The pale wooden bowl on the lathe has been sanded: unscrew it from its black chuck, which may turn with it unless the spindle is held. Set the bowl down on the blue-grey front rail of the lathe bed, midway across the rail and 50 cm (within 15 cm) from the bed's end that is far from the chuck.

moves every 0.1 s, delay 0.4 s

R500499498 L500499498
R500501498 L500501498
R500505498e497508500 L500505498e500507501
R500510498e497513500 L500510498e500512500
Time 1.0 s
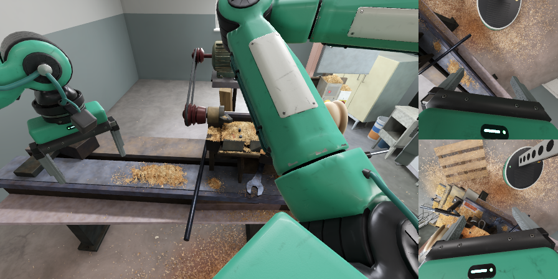C539 R606566325501600500424500435110e519512355 L439576321500600500424500435110e377535253

R500514498e497518500 L499515498e500517500
R500519498e497521500 L499519499e500521501
R500524498e497524501 L500524498e500524501
R500524499e497525501 L500524498e500524501
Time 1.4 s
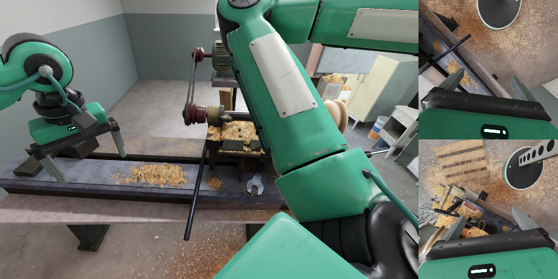C539 R606566325500600500424500435110e519512355 L439576321500600500424500435110e377535253

R500522498e497524501 L500523498e500524501
R500520498e497522500 L500520498e500522501
R500518498e497522500 L500518498e500520501
R500518498e497522500 L500518498e501520501
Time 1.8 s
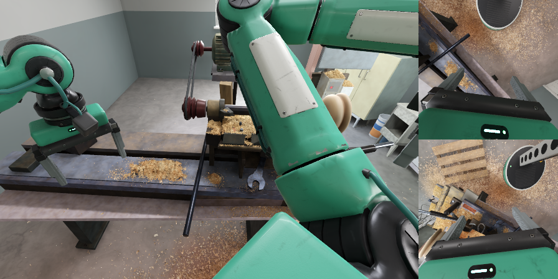C539 R606567325500600500424500435110e519511355 L439577321500600500424500435110e376535253

R500519498e497522500 L500519499e500521501
R500518498e497522500 L500518499e500521501
R500518499e497522500 L500519498e500521501
R500519499e497522500 L500520498e500521500
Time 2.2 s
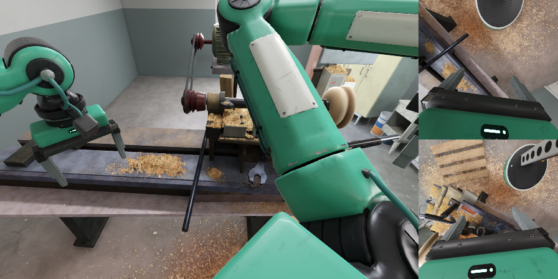C539 R606568325500600500424500435110e519512356 L439578321500600500424500435110e376535253

R500520498e497522500 L500520498e500521501
R500519498e497522500 L500518498e500521501
R500519498e497522500 L500519498e500521501
R500519498e497522500 L500520499e500521501
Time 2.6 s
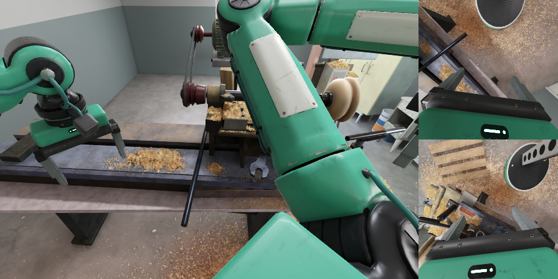C539 R606568325500600500424500435110e519512356 L439578321500600500424500435110e376535253

R500518498e497522500 L500518499e500521501
R500519498e497522500 L500519498e500521500
R500519498e497522500 L500519498e500521500
R499515499e497521499 L499515498e501519500
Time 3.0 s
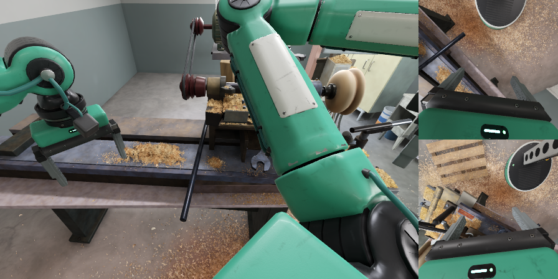C539 R606568325501600500424500435110e519512356 L439578321500600500424500435110e376535253

R500509499e497516499 L500509499e501514500
R500504498e497509500 L500504499e501508501
hold
hold
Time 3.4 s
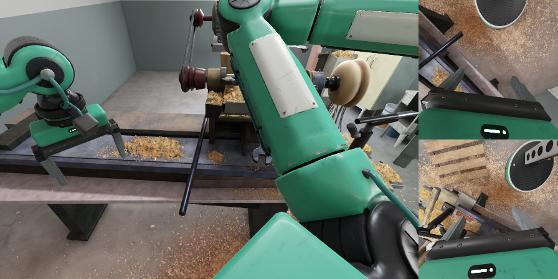C539 R606567325500600500424500435110e519512356 L439577321500600500424500435110e376535253

hold
L500500498
R500499499500500500460
R507498507502497500460
R517498520505493499460
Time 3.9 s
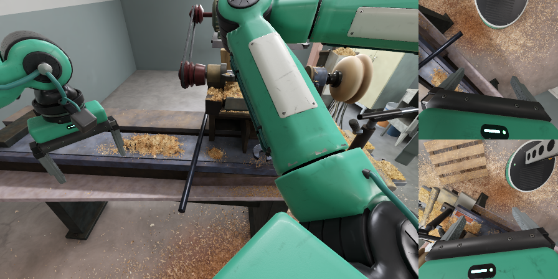C539 R606566325501600500424500435110e518512355 L439576322500600500424500435110e377536254

R527497533508489499477
R534495542510485499500
R537495547511482498500
R537494549513482498500
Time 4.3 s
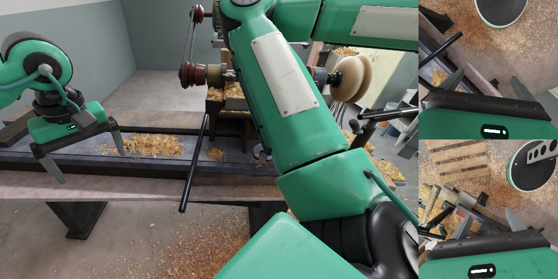C539 R608566328501600502426502432070e519512355 L439576322500600500424500435110e377536254

R535494550514481498500
R534494550515480498500
R533493551517480498500
R533492552519479498500
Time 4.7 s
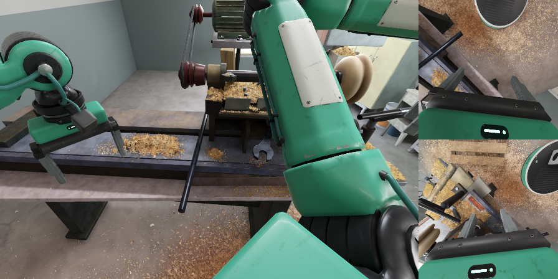C539 R623564348500599516445514418056e530506354 L439576321500600500424500435110e376536253

R532492552521478498500
R530492553523478498500
R528491554525478498500
R526490555528478498500
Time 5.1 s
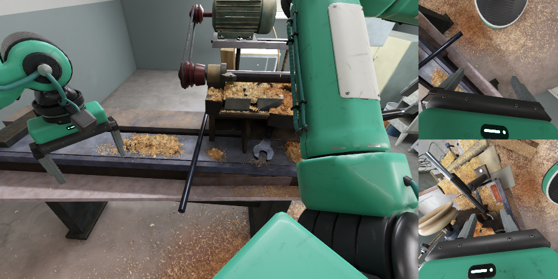C539 R637562371493592538472534410056e547499351 L439576321500600500424500435110e376536253

R523489553530479498500e557519491
R520488550532480498500e552534500
R516488548533482499500e549540501
R514488544534484499500e547546500
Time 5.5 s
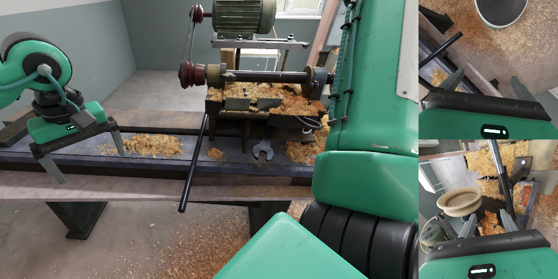C539 R650559395477575562502564423056e570496345 L438576321500600500424500435110e376536253

R510488535531488499500e538546501
R506491525526491499500e529541500
R502492514517495500500e519527499
hold
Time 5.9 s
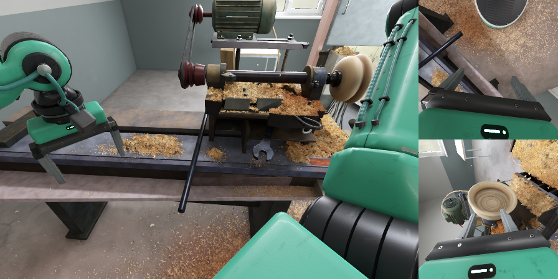C539 R658554418456541580521591465056e594509342 L438576321500600500424500435110e376536253

R500497499502500500500
L499499498
R500499498
hold
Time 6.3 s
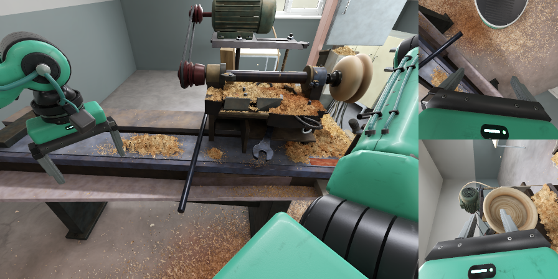C539 R660551428447516583524597497056e606525342 L438576321500600500424500435110e375536253

R499499499
R489502508
R474505521
R469505526497500500500
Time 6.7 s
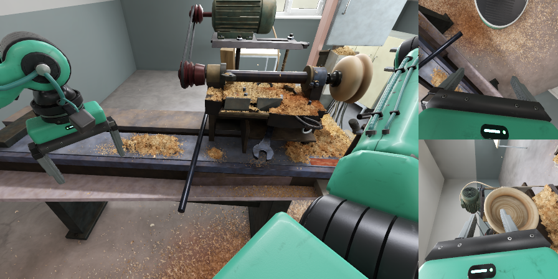C539 R660551428447515583524597498056e607525342 L438576321500600500424500435110e376536253

R474503524493500500500
R481501520491500501500
R484502518490500501500
R487503516490500500500
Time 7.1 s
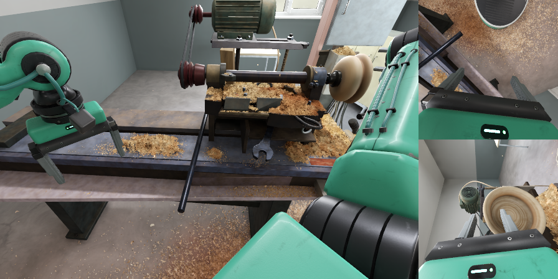C539 R653553435447515583524597498056e603524344 L438576321500600500424500435110e376536253

R489503513491500500460
R494501507493500500460
R497499501497500500460
R500499497500500500475
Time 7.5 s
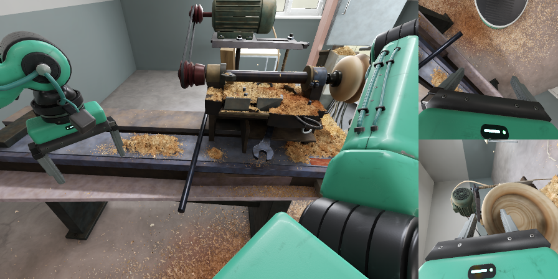C539 R644554444446526580523596484056e598524348 L438576321500600500424500435110e376536253

R499498497501500500500
R498498491513500499500
R497496480530499498500e493488498
R496496473538500497500e499492497
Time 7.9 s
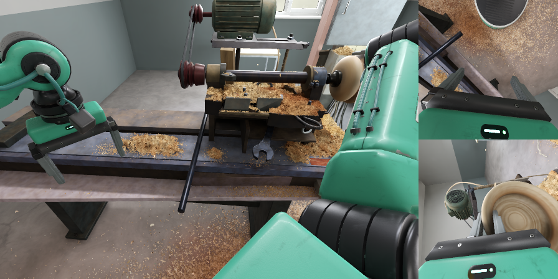C539 R642555448446533578522594476022e597526350 L438576321500600500424500435110e376536253

R496499477532500497500
R497501485522499498500
R497501491514499498500
R497501494509499499500
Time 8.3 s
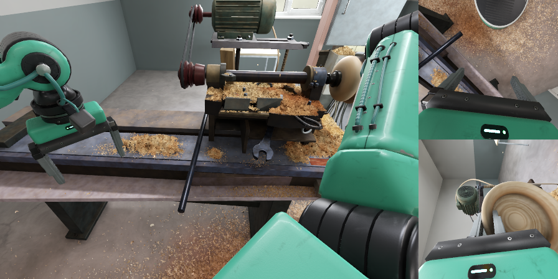C539 R642554442447510585524597504022e595522349 L438576321500600500424500435110e376536253

R497500496506499499500
R498500497504499499500
hold
hold
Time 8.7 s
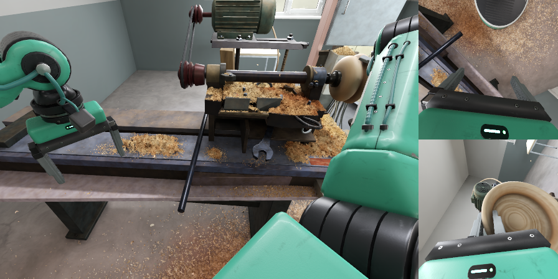C539 R641554436448485584527590533022e597521348 L438576322500600500424500435110e376536253

hold
R498499501499499500500 L510509499503502501460
R498499502497499500500 L520519499505504503460
R498498505493499500500 L528528500507506505460
R498498507489499500500 L533534501508508505473
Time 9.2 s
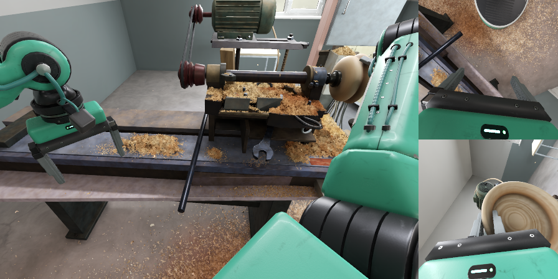C539 R642555435448482583527589537021e598522347 L438576322500600500424500435110e376536253

R499498510487499501500 L535536502509510505500
R499498511485499501500 L534537503510511505500
R499499512483499501500 L534538505511513505500
R499499512483500501500 L533538507512516505500
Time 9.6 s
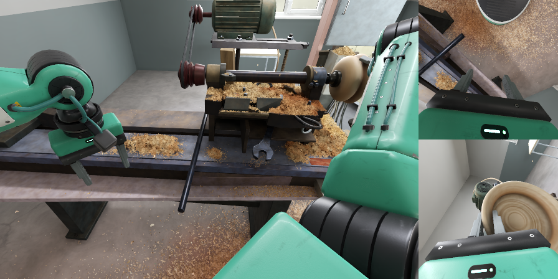C539 R642554436448486584527591532021e597521348 L446584322496600507421501439065e378538257

R499500512483500501500 L531539509513519505500
R499501511484500501500 L529540511514522504500
R499501509487500501500 L525538514514524503500
R499501507490500501500 L520534516513525502500
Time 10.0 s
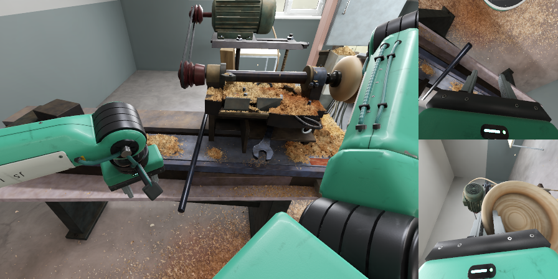C539 R642554441447506585525597509021e595521349 L461601324490597523411502454050e386543266

R499500505493499500500 L514527514511523501500
R499500503496499500500 L507518512509518500500
R498499501499500500500 L501508507505509500500
R498499500500500500500 L499502501502503500500
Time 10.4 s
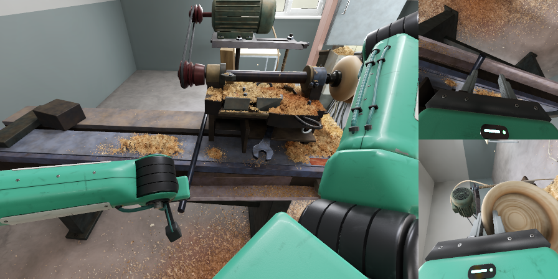C539 R642555446447526581523596484021e594523350 L474618329495589545401501486050e392552272

hold
hold
hold
hold
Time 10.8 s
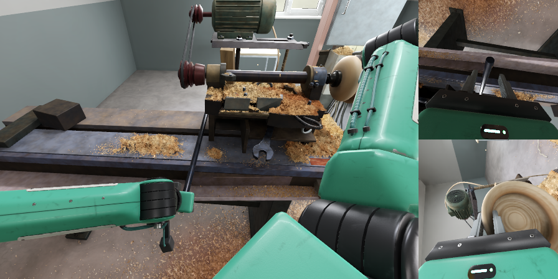C539 R642555447447532578522595476021e596526351 L479627334507583555401500512050e391558271

hold
L499498499
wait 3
L501517511500499500500
L503534522
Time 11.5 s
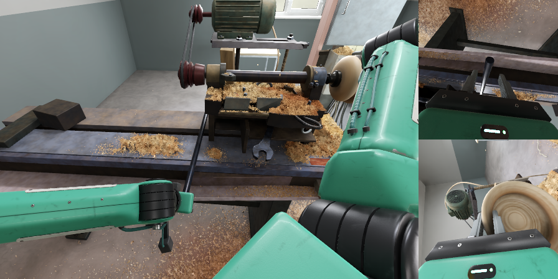C539 R642555447447533578522594476021e596526351 L478627334507583556401500513050e390558271

L503533521
L501523515
L501515509
L501509505
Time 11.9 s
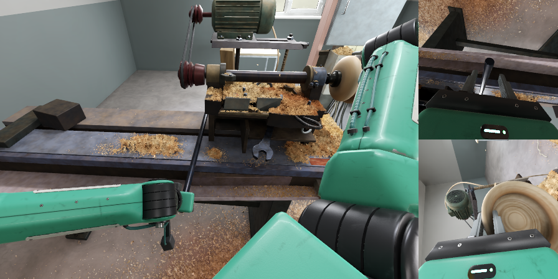C539 R642555448447533578522594476021e596526351 L479633338507583556401500512050e391560272

hold
hold
L499499499500500500460
L499499499500500500460
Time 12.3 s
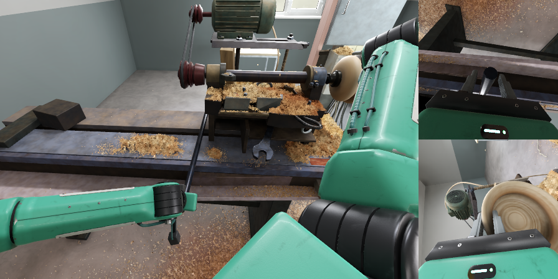C539 R642555447447533578522594476021e596526351 L479642344506583556401500512050e396567275

L500499499500500500460
L500499500500500500478
hold
L500496500
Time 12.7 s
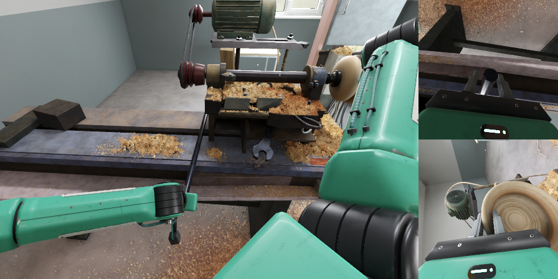C539 R642555447447533578522594476021e596526351 L479643345506583555401500512031e396568275

L500493500
L500492500
hold
hold
hold
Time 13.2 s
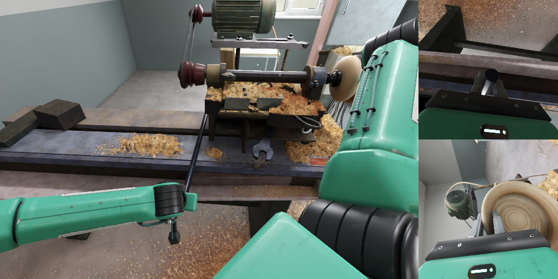C539 R642555447447533578522594476021e596526351 L480643345507583555401500512022e396568275

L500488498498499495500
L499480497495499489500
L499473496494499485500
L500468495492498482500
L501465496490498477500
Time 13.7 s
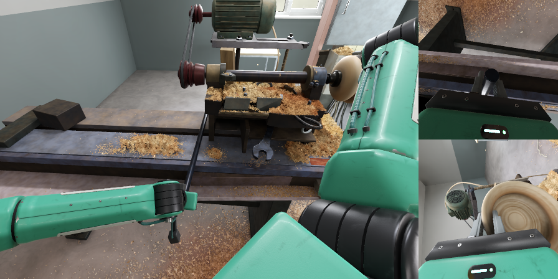C539 R642555447447533578522594476021e596526351 L480642345507583555401500512022e397567275

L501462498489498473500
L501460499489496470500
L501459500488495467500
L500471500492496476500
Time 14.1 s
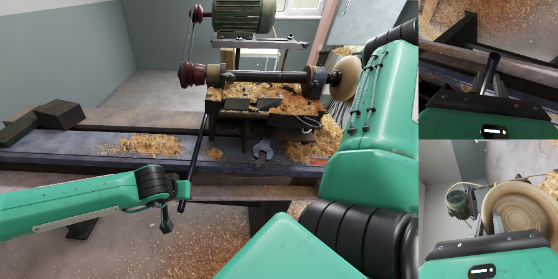C539 R642555447447533578522594475021e596526351 L480631344524585547403522510025e389565270

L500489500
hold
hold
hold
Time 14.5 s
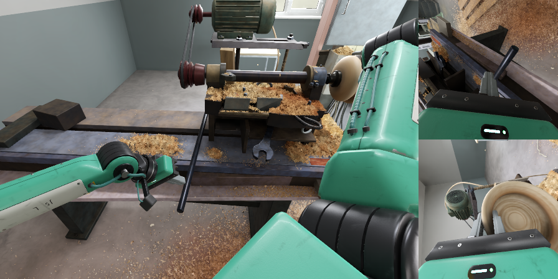C539 R642555448447533578522594476021e596526351 L480614343558573535422563497000e380572261

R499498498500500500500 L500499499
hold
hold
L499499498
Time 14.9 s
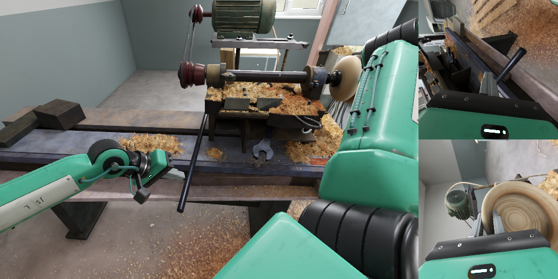C539 R642555448447533578522594476021e596526351 L480611344563569535428569494000e379574259

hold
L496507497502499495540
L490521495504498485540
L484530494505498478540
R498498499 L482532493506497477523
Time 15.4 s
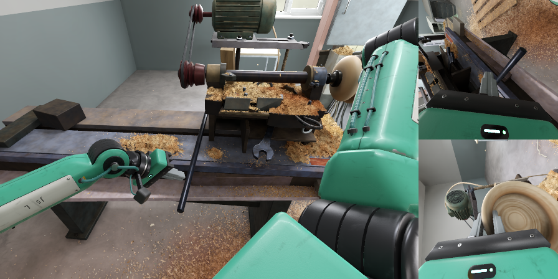C539 R642555447447533578522594475021e596526350 L480611344563569535428569494000e379574259

L484531493506497478500
R499498498 L487530495506498478500
L497526500505498482500
L512519507503498490500
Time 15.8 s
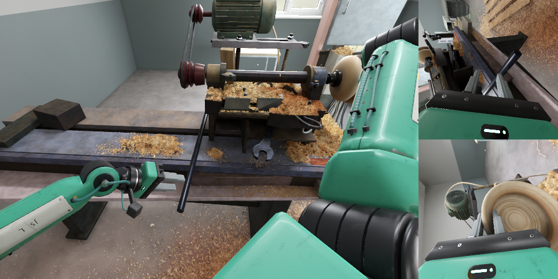C539 R643555447447533578522594475021e596526350 L476619342575554539443582496048e375591249

L527512514502499496500
L534510518
L533508517
L526505513
